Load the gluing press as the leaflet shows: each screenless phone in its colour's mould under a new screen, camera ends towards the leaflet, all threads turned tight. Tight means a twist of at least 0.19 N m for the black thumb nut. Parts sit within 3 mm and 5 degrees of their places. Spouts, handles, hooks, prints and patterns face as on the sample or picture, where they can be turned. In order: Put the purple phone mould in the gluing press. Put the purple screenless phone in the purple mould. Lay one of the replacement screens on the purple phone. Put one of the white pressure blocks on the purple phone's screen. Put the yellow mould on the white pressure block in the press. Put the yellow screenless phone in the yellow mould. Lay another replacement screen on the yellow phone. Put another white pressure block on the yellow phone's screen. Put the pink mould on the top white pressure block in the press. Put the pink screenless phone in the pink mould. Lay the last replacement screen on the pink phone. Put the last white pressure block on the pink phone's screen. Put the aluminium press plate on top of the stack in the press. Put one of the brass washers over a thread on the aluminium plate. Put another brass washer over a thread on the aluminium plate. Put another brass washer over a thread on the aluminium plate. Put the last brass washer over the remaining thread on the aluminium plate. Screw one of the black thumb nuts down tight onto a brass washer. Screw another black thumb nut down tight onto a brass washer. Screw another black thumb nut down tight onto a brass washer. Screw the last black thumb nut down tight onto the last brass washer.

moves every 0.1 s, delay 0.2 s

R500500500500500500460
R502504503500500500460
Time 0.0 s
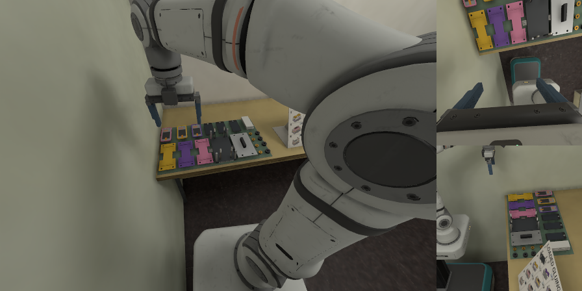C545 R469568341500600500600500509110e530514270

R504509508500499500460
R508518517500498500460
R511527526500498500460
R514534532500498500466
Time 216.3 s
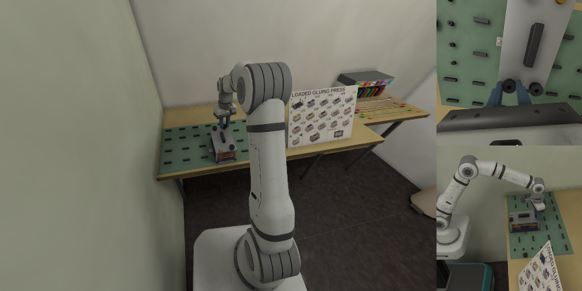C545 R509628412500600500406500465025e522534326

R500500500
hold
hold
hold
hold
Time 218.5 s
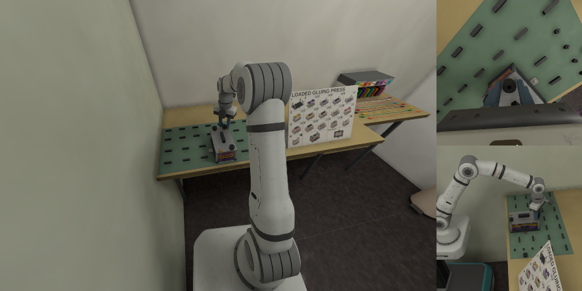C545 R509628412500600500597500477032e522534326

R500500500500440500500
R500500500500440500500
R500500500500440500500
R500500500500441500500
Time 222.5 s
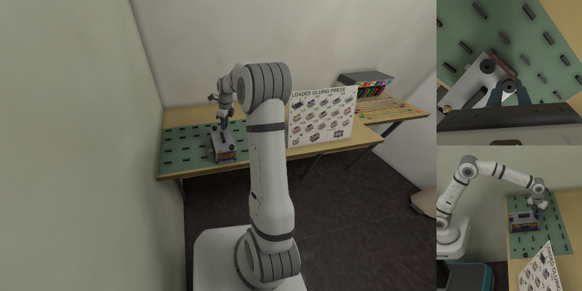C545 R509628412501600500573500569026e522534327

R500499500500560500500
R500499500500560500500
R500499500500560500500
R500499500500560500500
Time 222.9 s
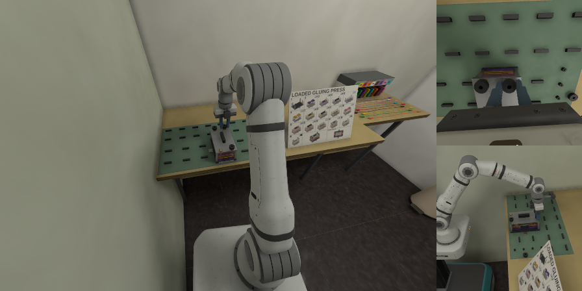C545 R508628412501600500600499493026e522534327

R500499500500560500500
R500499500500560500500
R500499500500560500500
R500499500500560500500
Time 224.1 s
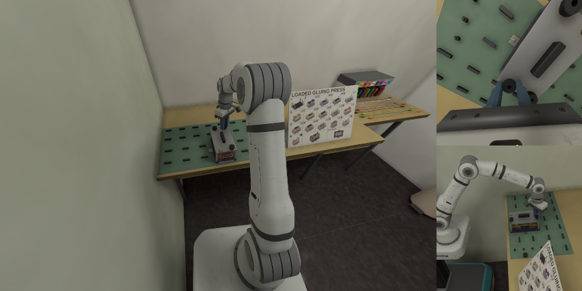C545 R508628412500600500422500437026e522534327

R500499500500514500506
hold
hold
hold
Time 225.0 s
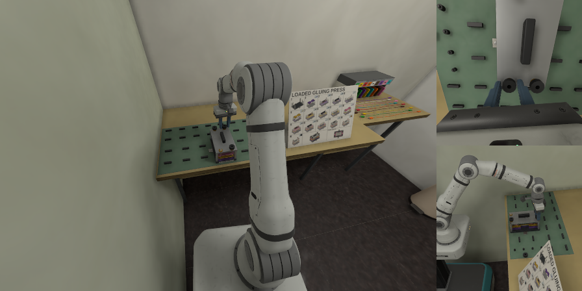C545 R508628412500600500405500469032e522534327

R500500500500441500500
R500500499500440500500
R500500499500440500500
R500500500500440500500
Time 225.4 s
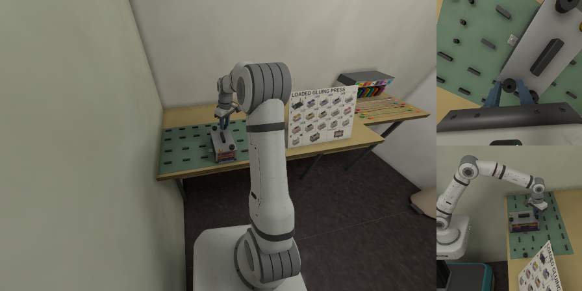C545 R508628412500600500449500414032e522534327

R501500500500441500500
R501500500500441500500
R500499500500440500500
R500499500500440500500
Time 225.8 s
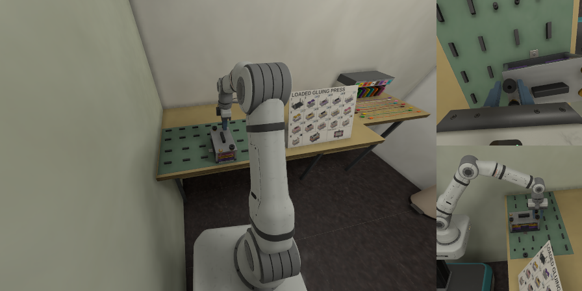C545 R509628412500600500529500404032e522534327

R500500500500440500500
R500500500500440500500
R500500500500440500500
R500500500500440500500
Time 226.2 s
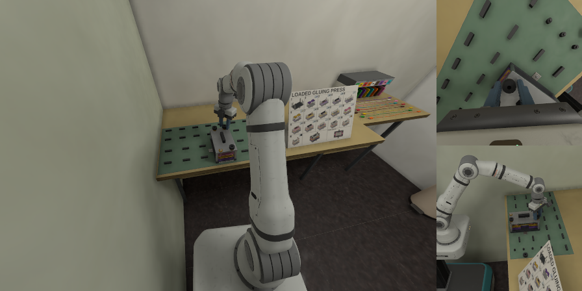C545 R509628412500600500590500457032e522534327

R500500499500440500500
R500500499500441500500
R500499500500441500500
R500499500500440500500
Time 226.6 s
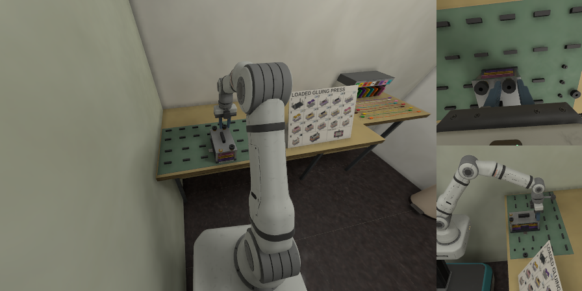C545 R509628412500600500592500538032e522534327

R500500500500440500500
R500500500500440500500
R500500500500440500500
R500500500501440500500
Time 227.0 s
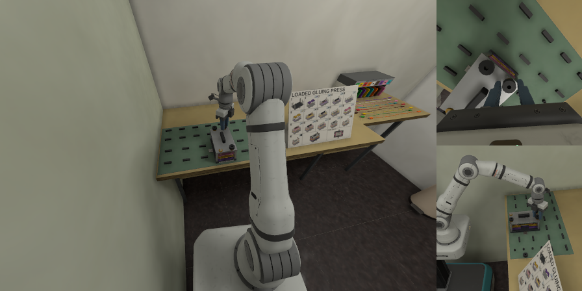C545 R509628412500600500534500594032e522534327

R500500499501440500500
R500499500500440500500
R500499500500441500500
R500500500500441500500
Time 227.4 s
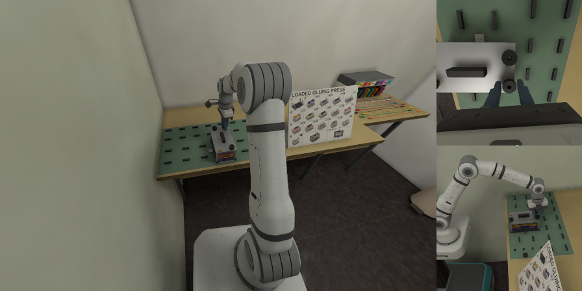C545 R508628412500600500444500583032e522534327

R500500499501440500500
R500500500500442500500
R500500500500456500500
R500500500500472500500
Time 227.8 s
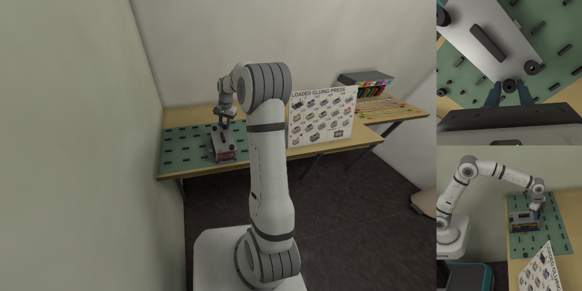C545 R508628412500600500403500525032e522534327

R500499500500486500500
R500499500
hold
R500500499500500500482
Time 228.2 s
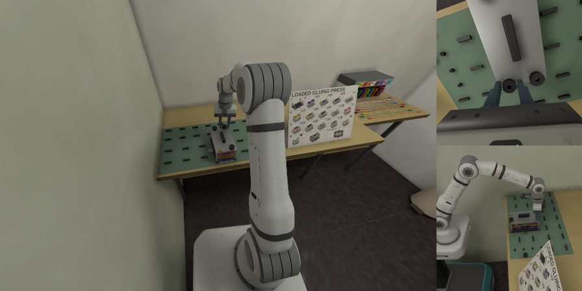C545 R508628412500600500400500499032e522534327

R500500500
hold
hold
hold
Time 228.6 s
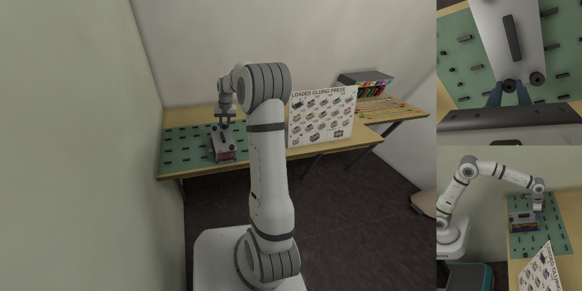C545 R508628412500600500400500499026e522534327

hold
R500501500500524500500
R500501500500547500500
R500501500500559500500
R500500500500559500500
R500500500500560500500
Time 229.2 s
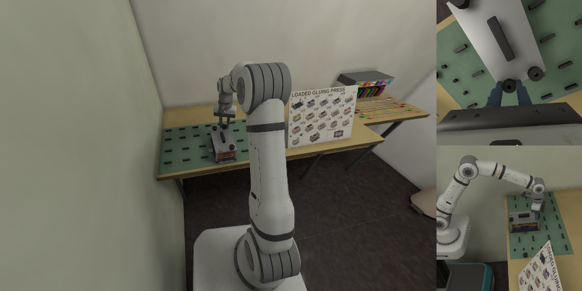C545 R508628412500600500408500539026e522534327

R500500500500560500500
R500500500500560500500
R500500500500560500500
R500500500500560500500
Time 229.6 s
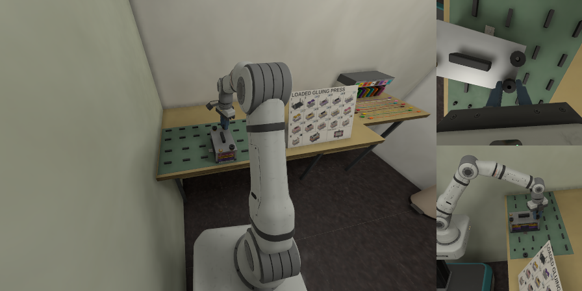C545 R508628412500600500466500594026e522534327

R500500500500560500500
R500500500500559500500
R500500500500559500500
R500500500500560500500
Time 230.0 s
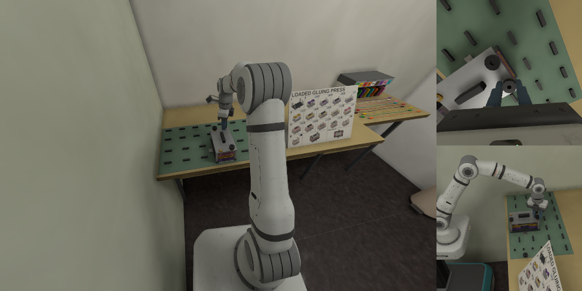C545 R508628412500600500547500588026e522534327

R500500500500560500500
R500500500500560500500
R500500500500560500500
R500500500500560501500
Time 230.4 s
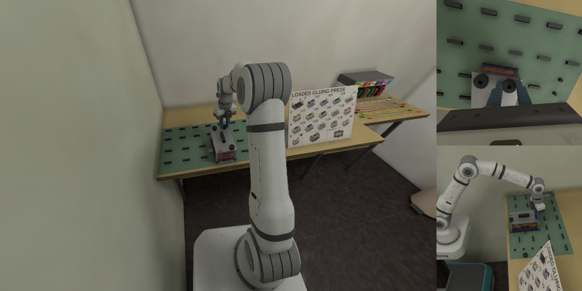C545 R508628412501600500599499514026e522534327

R500500500500560501500
R500500500500560501500
R500500500500560501500
R500500500500560501500
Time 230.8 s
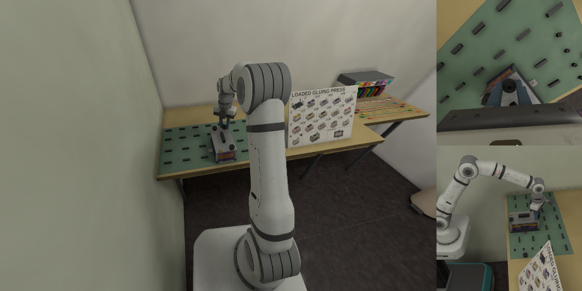C545 R509628412501600500583499445026e522534327

R500500500500560501500
R500500500500560500500
R500500500500560500500
R500500500500559500500
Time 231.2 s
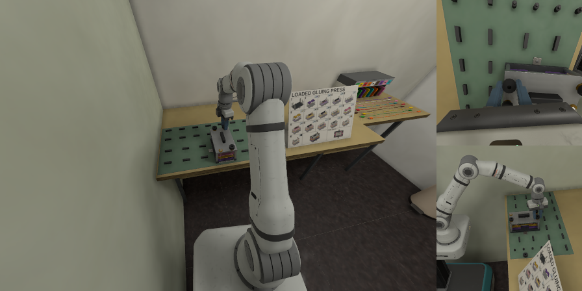C545 R509628412500600500515500401026e522534327

R500500500500559500500
R500500500500560500500
R500499500500558500500
R500499500500545500500
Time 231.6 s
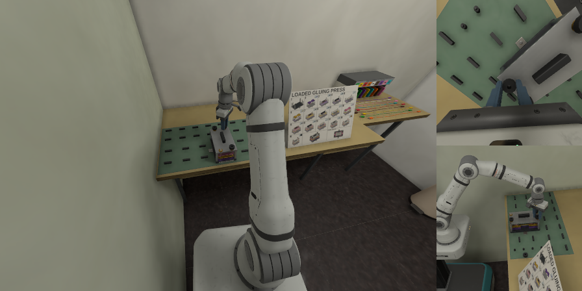C545 R508628412500600500437500422026e522534327

R500499500500529500510
R500500500500514500506
hold
hold
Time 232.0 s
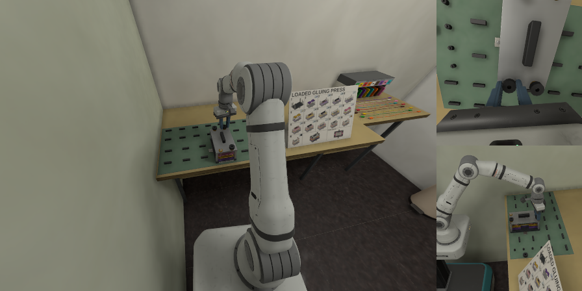C545 R508628412500600500405500468033e522534327

hold
hold
R500500500500477500500
R500500500500454500500
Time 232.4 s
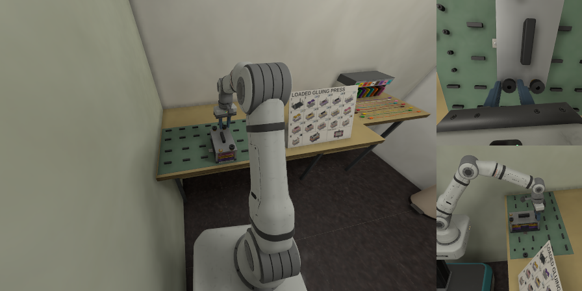C545 R508628412500600500405500469032e522534327

R500500500500441500500
R500500500500440500500
R500499500500440500500
R500499500500440500500
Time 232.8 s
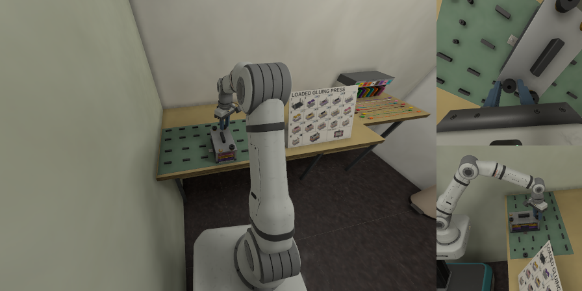C545 R508629412500600500449500414032e522534327

R500500500500440500500
R500500500500440500500
R500500499500440500500
R500499499500441500500
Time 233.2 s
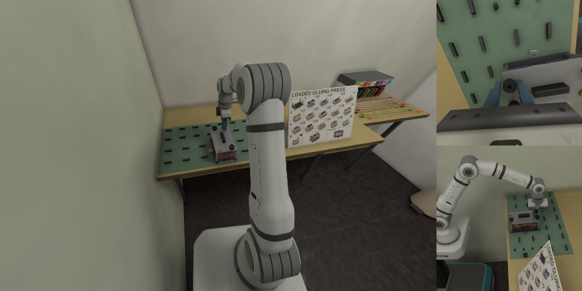C545 R508628412501600500539500408032e522534327

R500500500500441500500
R500500500500440500500
R501500500500440500500
R501499500500440500500
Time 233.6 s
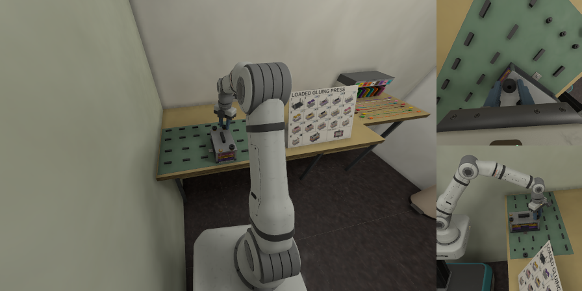C545 R508629412500600500590500457032e522534327

R500499500500440500500
R500500500500440500500
R500500500500440500500
R500500500500440500500
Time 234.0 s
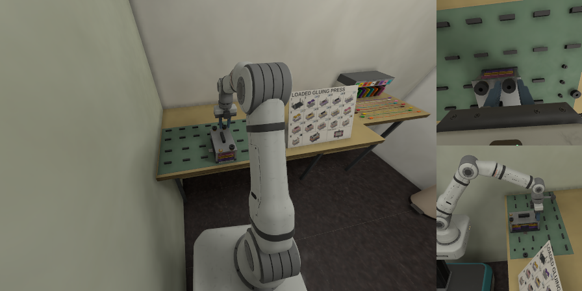C545 R509628412500600500592500538032e522534327

R500500500500441500500
R500500499500441500500
R500500499500440500500
R500500500501440500500
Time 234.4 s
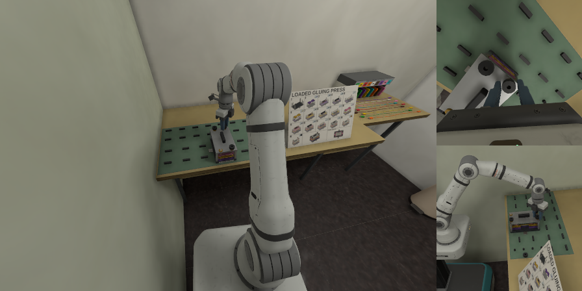C545 R509628412500600500534500594032e522534327

R500500500501440500500
R500499500500440500500
R500499500500440499500
R500500500500440500500
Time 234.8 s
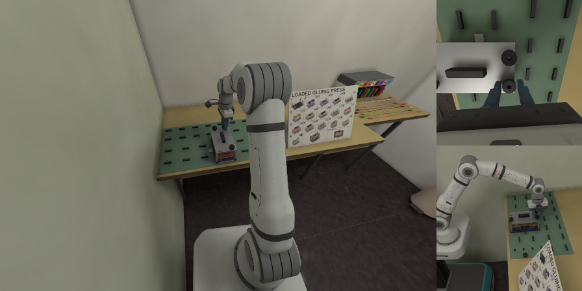C545 R509628412500600500453500588032e522534327

R500500499500440500500
R500500500500443500500
R500500500501456500500
R500500500500472500500
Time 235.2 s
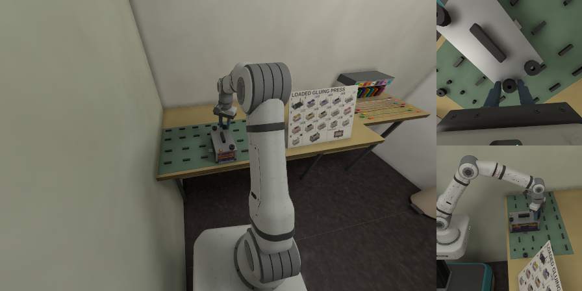C545 R508628412500600500403500525032e522534327

R501499500500486500500
hold
R500500500
R500500499500501500482
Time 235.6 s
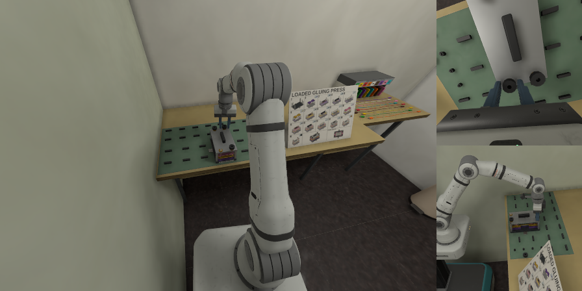C545 R509628412500600500400500499032e522534327

hold
R500500500
hold
hold
